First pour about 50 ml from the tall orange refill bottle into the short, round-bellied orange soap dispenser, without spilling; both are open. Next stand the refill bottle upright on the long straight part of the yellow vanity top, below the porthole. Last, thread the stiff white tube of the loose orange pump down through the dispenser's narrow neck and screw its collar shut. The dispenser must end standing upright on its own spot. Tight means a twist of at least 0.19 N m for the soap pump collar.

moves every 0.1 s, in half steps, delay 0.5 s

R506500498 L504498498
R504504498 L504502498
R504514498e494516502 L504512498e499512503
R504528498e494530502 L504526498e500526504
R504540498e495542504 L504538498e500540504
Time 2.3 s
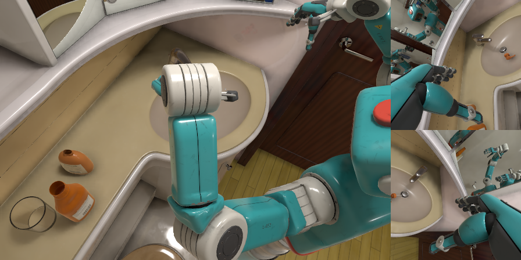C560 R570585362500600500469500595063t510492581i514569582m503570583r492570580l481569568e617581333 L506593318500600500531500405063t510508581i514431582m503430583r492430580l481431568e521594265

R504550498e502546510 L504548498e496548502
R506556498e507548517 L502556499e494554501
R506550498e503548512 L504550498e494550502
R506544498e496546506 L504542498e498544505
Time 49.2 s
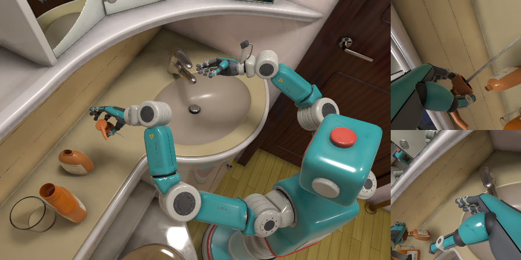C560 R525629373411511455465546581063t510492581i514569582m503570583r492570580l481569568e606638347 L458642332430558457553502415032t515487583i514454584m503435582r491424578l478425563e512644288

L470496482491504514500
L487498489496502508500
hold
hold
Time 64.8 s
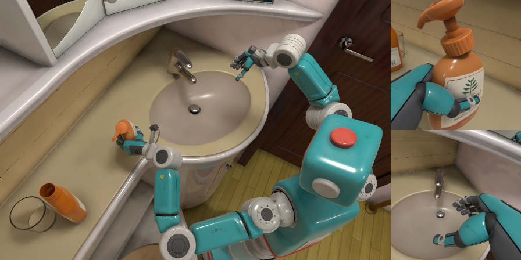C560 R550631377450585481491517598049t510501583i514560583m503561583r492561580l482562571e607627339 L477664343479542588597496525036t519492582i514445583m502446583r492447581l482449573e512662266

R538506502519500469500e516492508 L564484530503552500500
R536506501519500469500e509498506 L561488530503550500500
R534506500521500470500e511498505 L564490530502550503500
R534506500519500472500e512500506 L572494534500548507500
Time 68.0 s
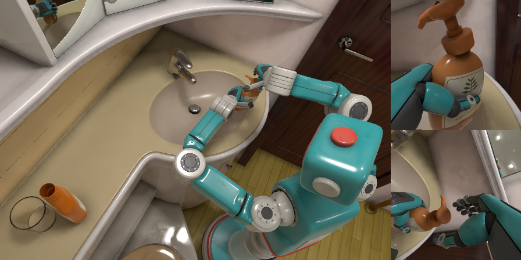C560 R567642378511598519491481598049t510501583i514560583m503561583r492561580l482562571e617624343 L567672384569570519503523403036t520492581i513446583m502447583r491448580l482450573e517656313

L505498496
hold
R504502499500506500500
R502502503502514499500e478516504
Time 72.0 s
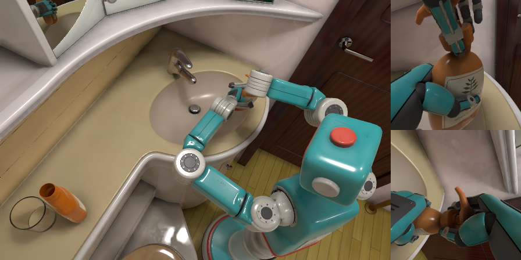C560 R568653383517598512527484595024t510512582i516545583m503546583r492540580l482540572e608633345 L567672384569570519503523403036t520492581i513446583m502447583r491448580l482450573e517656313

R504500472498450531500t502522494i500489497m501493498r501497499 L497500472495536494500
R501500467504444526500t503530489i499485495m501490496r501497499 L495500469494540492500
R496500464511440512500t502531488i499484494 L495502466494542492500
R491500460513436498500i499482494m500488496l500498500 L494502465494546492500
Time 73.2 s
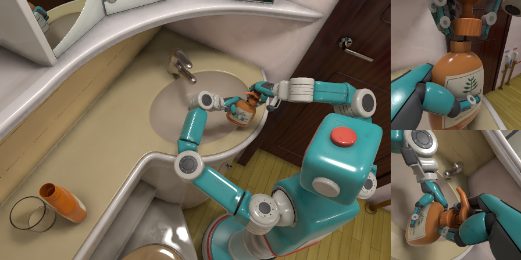C560 R565653367485599502432488572024t511512582i514546583m502546583r492539580l482538572e634637356 L563673368570559459440517422035t520492581i513446583m502447583r491448580l482450573e520666317

R500500490502484499500t499516497i499492498 L502498489499512498500
Rt501523494i499489497m501492497 L503498493
Rt502532488i499483494m501489496r500497499
Rt502533486i499482493m501488495
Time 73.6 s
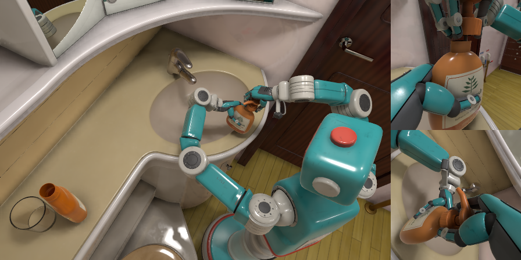C560 R563653362490599501412491546025t510510583i514545583m503546583r492538580l482538572e633639357 L562673363561554442424517437035t521491581i513446583m502447583r491449580l482450573e523667321

Rt502531488i499482494
R499500498499500498500t502528490i498483494
R496500501498500494500t501524492i498486495m500489496
R494502502498500494500t500519495i498489497m500491497r501498500
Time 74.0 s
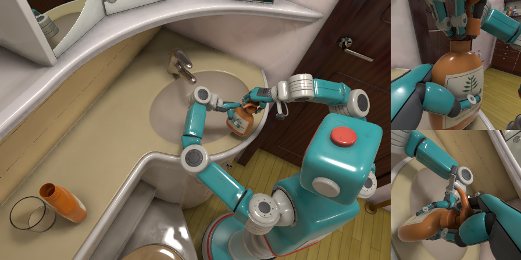C560 R563653361490600501409491540024t510512582i514545583m503546583r492538580l482538572e633639358 L562673361558554439421518441035t521491581i513446583m502447583r491449580l482450573e524667321

R496502501t500515496i500491497m500492497r500499500
R497506500t499513497i500492498m501493497
R502508499t499511498i500493499m501494498
R503510498t500515498
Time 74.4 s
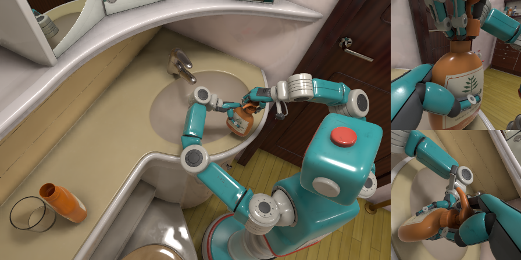C560 R562653361492600500408493540024t510512582i514545583m503546583r491538580l482538572e631639357 L562673361558554439421518441035t521492581i513446583m502447583r491449580l482450573e524667321

R503508498t501522495i499490497m500492497r501498499
Rt503530489i499485494m500490496
R502504499t503533487i499483494m500489496r501497499
Rt503534486i499483494m500488496r500498499
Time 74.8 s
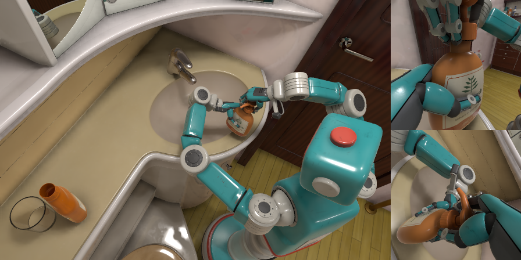C560 R561655362494600499408494540025t510510582i514545583m503545583r491538580l482538572e630639358 L561673361558553439421518441035t521492581i513446583m502447583r491449580l482450573e524667321

Rt502530488r500497499
Rt501526491i497486495m501491496r500498499
R503498498t500515496i496491497m501494497r500499500
R503496498t499509498i497494498m501496498r501500500
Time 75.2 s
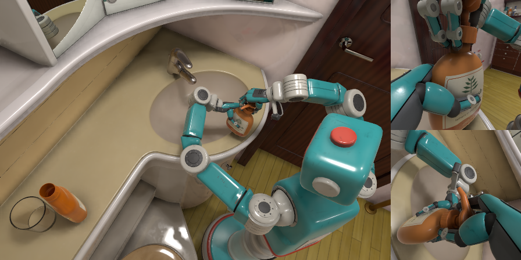C560 R561656362493600499408494540021t511513582i515544583m503544583r492537580l482538572e630640358 L561673361558553439421518441035t521492581i513446583m502447583r491449580l482450573e524667321

R500496497499500498500t499507499i499495499m500496499
R499498498498500494500t499507499i500496499
R499500498497500490500t500512498i499494499
R499500498497500485500t501519496i499492498m500495498
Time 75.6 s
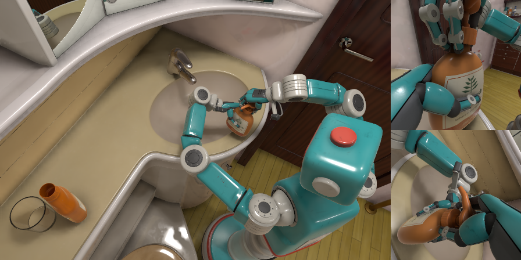C560 R561656362493600499408494540022t511512582i515544583m503544583r492537580l482538572e630640358 L561673361558553439421518441035t521492581i513446583m502447583r491449580l482450573e524667321

R500502500495500484500t502527492i499487496m500493497r500499500
R502504499498500487500t502532488i499484494m501491496r500498499
R503504498t501527491i499485495
Rt500524492
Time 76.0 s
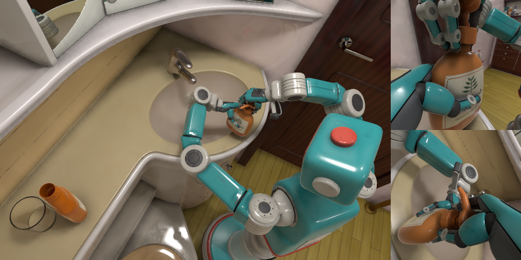C560 R561656362498600498408499540024t510510582i514544583m503544583r492537580l482538572e628639357 L561673361558553439421518441035t521492581i513446583m502447583r491449580l482450573e524667321

Rt499523492i501487495m500492497r500499500
Rt498521494i501488497m500493498
Rt497517495i500491497m500494498
Rt497513497i499492498m500495498
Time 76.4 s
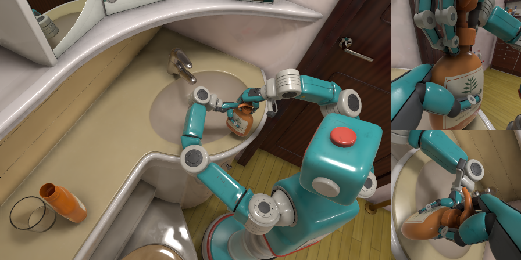C560 R560656362507600496409507540021t512513582i513544583m503544583r492537579l482538572e625638356 L561673361558553439421518441035t520492581i513446583m502447583r491449580l482450573e524667321

Rt499506499i499496499m500498499r500499500
Rt501500500i501500500m500501500r500501500
Rt501498500i500502500m500503500r500503500l500503500
Rt500497500i500504500m500504500r500505500l500505500
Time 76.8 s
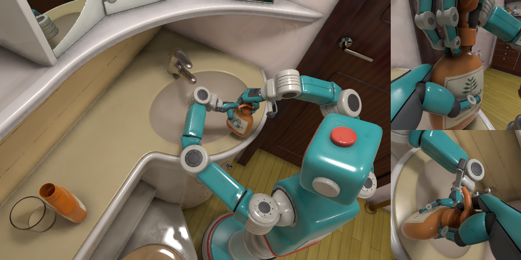C560 R561656362506600497409507540021t511513582i515544583m503544583r492537580l482538572e625638356 L561673361558553439421518441035t520492581i513446583m502447583r491449580l482450573e524668321

Rt499490499i500513499m500513500r500517500l500515500
Rt499492500i500511500m500513500r500515501l500515500
Rt499496500m500508500r500512500l500513500
Rt499501500i499501500m500501500r500506500
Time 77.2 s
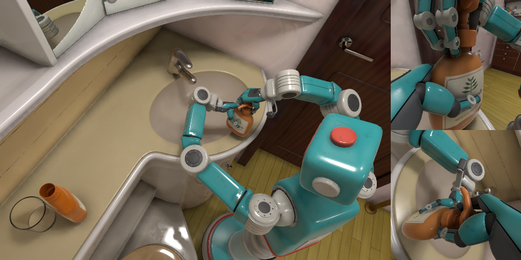C560 R560657362506600497409507540025t512510582i515546583m502545583r492538580l482539572e625638356 L561673361558553439421518441035t520492581i513446583m502447583r491449580l482450573e524667321

Rl500503499
Rt500502500
Rt500501500
Rl500502499
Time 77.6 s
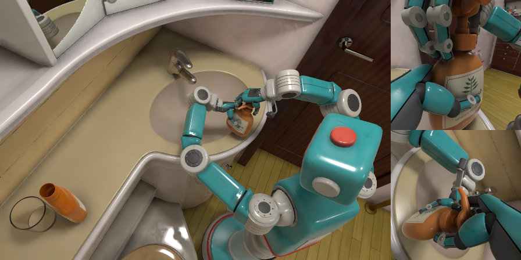C560 R560657362506600496409507540046t511502582i515557583m502558583r492554580l481555573e625638356 L561673361558553439421518441035t520492581i513446583m502447583r491449580l482450573e524667321

R503498498501498504500l500503499
R505498496502498513500
R508496497503500518500
R509496496503500518500
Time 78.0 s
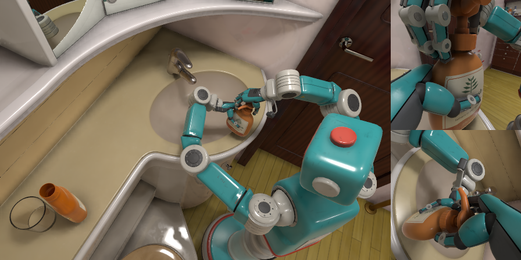C560 R560657362506600496409507540043t510504582i514557583m502557583r492557580l482556573e625638356 L561673361558553439421518441035t520492581i513446583m502447583r491449580l482450573e524667321

R506496495502500513500
hold
hold
hold
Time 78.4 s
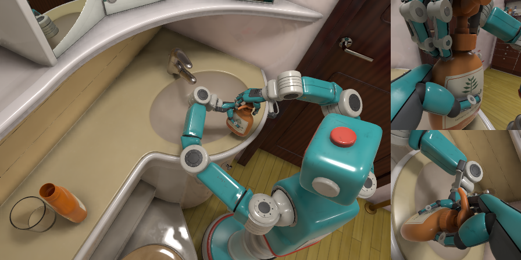C560 R561656362499600498408500539042t510504582i514557583m502557583r492557580l482558572e628639357 L561673361558553439421518441035t520492581i513446583m502447583r491449580l482450573e524667321

hold
R509500496502502503500t500509500i500492500m500492500r500492500l500493500 L506498498502502503500
R515500497505506506500t500512500i500488500m500488500r500488500l500490500 L509498499505502506500
R512500499503514508500t500512500i500489500m500488500r500488500l500491499 L506498501505490506500
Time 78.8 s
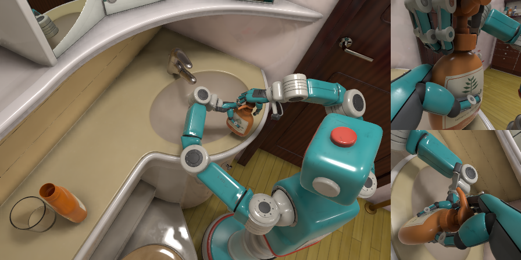C560 R561656362493600499408494539042t510504582i514557583m502557583r492557580l482558572e630640358 L561673361558553439421518441035t520492581i513446583m502447583r491449580l482450573e524667321

R505500504499522506500t500506499i500497499m500498499r500495500 L501500502504474505500
R499502506498528504500t503526490i500488496m500495497 L495500504504464502500
R497502507498532504500t507541474i499478491m501489495 L495500506505462504500
R497500510498534504500t509543466i499473487m501485493 L493498507507458503500
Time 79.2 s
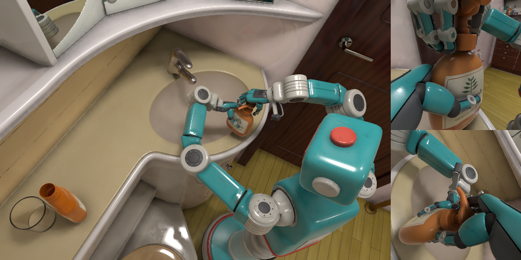C560 R562656362491600500409492541029t510511582i514550583m502550583r492551580l482551573e632640358 L562673362557556439421517442035t521492581i513446583m502447583r491449580l482450573e524667322

R498502511496536505500t508541468m501483493 L493500507508454504500
R498502511495540506500t507541466i500468484m501480492r500496500l500496500 L493500507508450504500
R498502511495544506500 L494500509509446506500
R498502514495546506500 L494500509511442505500
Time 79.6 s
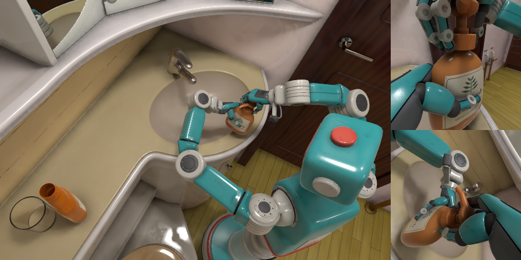C560 R562656363488599501419489557024t510516581i514549583m502550583r492545580l482547572e632639358 L561673363567559454435517426035t521492581i513446583m502447583r491449580l482450573e519668316

R496502515495548506500t508541468i498469485r501491497 L493500510512438506500
R498502514492546506500t508540469i498471485r501493497 L493500510511442505500r501508499l500501500
R498502511492542506500t508539471i498471487m502482493r501496498 L494500509512448503500
R498502511495538506500t506538475i499474489m502484494r500499500 L496500508512452503500
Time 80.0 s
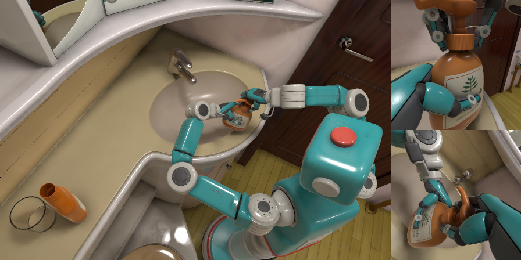C560 R561657366485599502438489578022t510517581i515549583m501550583r491543581l482544572e630637356 L560674367576563483463520409035t521492581i513446583m502447583r491449580l482450573e514667306

R500500510495536506500t503535479i499476490m502485495r500499500 L499500506512454503500
R500500510494536505500t502533482i499477491m502486495 L499500506510456503500r501508498l500502500
R500500510494536505500t501532483i501478492m502487495r500501500 L497500507511454502500
R497502512492540506500t501531484 L495500511512448503500
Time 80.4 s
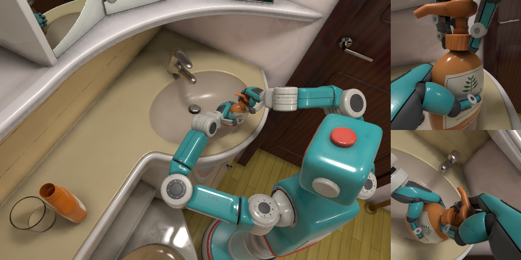C560 R559658369481598502467492594022t512516582i515548583m501548583r492540580l482543572e625636355 L557674370574565519502526404035t521492581i513446583m502448583r491449581l481450573e511664297

R498502514490546507500t503529487i495483494m500488496r500499499 L494500512515440504500r501508498l501503499
R498502514490548507500t507527489i496484495r501496499 L492498513518438504500
R497502512490544507500m500488496 L494498512518442504500
R498502511490540507500t507527489 L495498511517448503500
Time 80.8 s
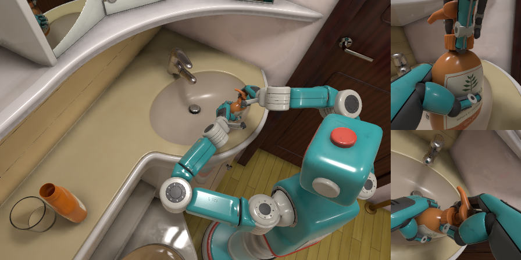C560 R559658371478598503493495600022t510515582i519547583m503549583r492541580l482543572e621635353 L556675372562564546531533411035t523491581i513446583m502448583r491450581l481452573e510665296

R500502510492536506500t505529487i499482494r500501500 L496498508516452501500
R499502508492534506500t505533482i499479492m500487495 L497500507514456502500
R500504507492530506500t504536479i499477491m501486495 L497500507511460502500
R500504507494528505500t504537478i500476490r500498499 L497500507511464502500
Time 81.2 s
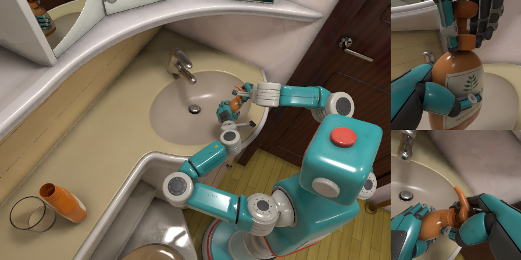C560 R557659374475597504526503597024t510515582i514548583m503549583r492540580l482543572e614635350 L554675376535559573562544435035t523492581i513446583m502448583r491450580l482454572e513672304

R502502506494524505500 L499500506510468503500
R501500502497514502500 L501498502506480501500
R503500498498506501500r501500500
Rt503536479i502477491
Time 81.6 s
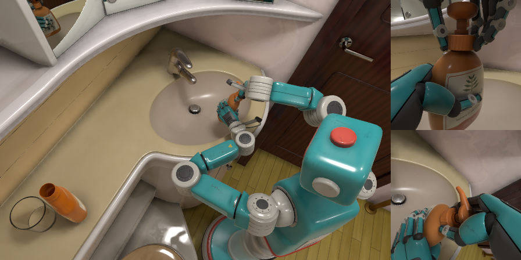C560 R556659377472596504548510587023t512515582i513548583m502548583r492540580l482543572e608636348 L552675378509551586578550462035t522492581i513447583m502448583r491450580l482454572e520677314

hold
Rt501533482i500478491m500487495
Rt501518494i494490497m499493498r500499500
Rt504500500i492503501m499500500r500499500 L503498498
